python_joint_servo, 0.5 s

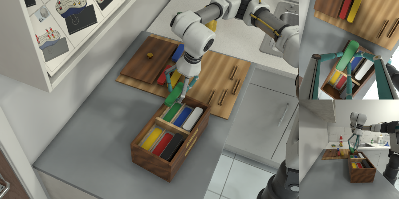R joints 87 52 -75 119 -98 101 80, 451 -171 163, 19 -6 -98, -95 25 -20, 37, tips 0 -29 200, 18 12 199, -20 12 199. Torso joints 417. Base. Camera 301 682 1087, 20 -64 -74, -96 -29 0
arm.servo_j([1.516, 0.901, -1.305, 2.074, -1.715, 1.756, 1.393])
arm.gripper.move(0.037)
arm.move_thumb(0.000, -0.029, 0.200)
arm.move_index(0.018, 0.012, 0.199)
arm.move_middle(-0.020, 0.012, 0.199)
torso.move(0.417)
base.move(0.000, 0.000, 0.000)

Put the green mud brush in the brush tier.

arm.servo_j([1.518, 0.824, -1.314, 2.082, -1.729, 1.763, 1.486])
arm.gripper.move(0.021)
arm.move_thumb(0.000, -0.022, 0.198)
arm.move_index(0.017, 0.006, 0.198)
arm.move_middle(-0.020, 0.008, 0.199)
